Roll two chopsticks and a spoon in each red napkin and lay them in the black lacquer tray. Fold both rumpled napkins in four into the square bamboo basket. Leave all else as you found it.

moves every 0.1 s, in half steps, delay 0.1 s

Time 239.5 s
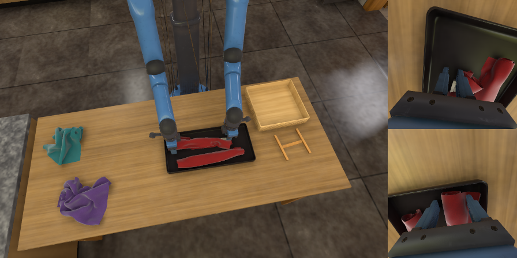C563 R465773366500600500483500599065e446706443 L539773380500600500519500402021e541704459

hold
R500500500 L500498500500500500497
R500500500500500500497
L500500500500500500497
R500500500500500500497
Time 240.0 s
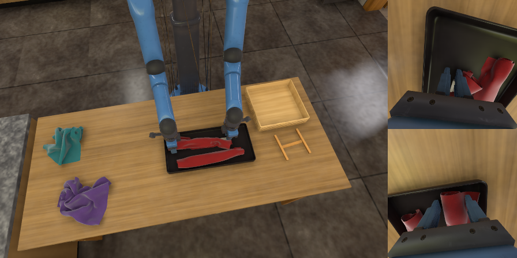C563 R465773366500600500483500599060e447706443 L539773379500600500519500402012e541704458

L500500500500500500497
R500498500500500500497
L500498502500500500497
R500500500500500500497
hold
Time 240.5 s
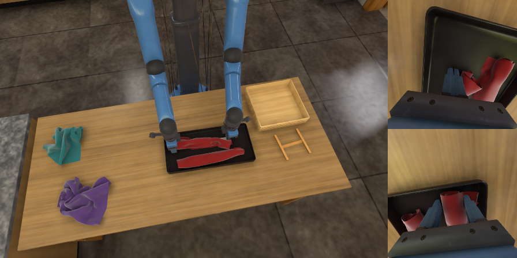C563 R465773366500600501483499599051e447706443 L539773379500600500519500402000e541704459

R500498500500500500497
hold
R500500500500500500497
hold
R500500502500500500497
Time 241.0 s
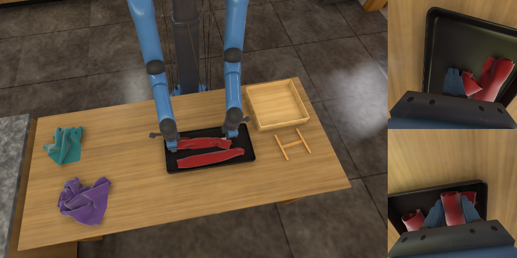C563 R465773366500600501483499599045e447706443 L539773380500600500519500402000e541704459

hold
R500498500500500500497
R500498500
R500500500500500500497
hold
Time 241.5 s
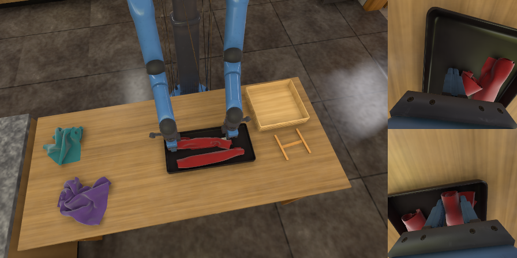C563 R465773366500600501483499599036e447706443 L539773380500600500519500402000e541704459

R500500500500500500497
hold
R500498500500500500497
hold
R500500500500500500497
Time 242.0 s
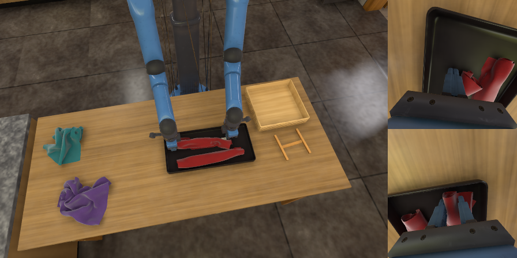C563 R465773366500600501483499599030e447706443 L539773380500600500519500402000e541704459

hold
R498500502500500500497
hold
R500500500500500500497
hold
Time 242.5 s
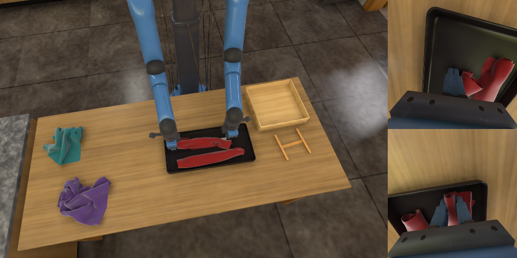C563 R464773366500600501483499599021e447706443 L539773380500600500519500402000e541704459

R500498500500500500497
hold
R500500502500500500497
hold
R500500500500500500497
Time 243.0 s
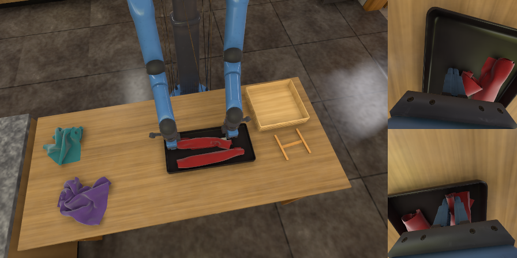C563 R464773366500600501483499599015e447706443 L539773380500600500519500402000e541704459

hold
R500500500498500500497
hold
R500500500500500500497
hold
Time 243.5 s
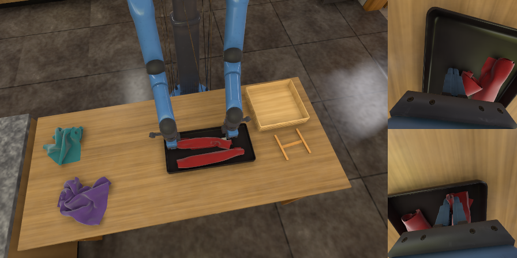C563 R464773366500600500483500599007e446706443 L539773380500600500519500402000e541704459

hold
hold
hold
hold
hold
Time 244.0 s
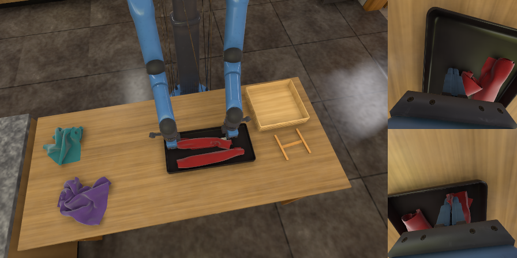C563 R464773366500600500483500599007e446706443 L539773380500600500519500402000e541704459

L500498500
L502494502
L502488502
L502484500
L498480498
L494480496
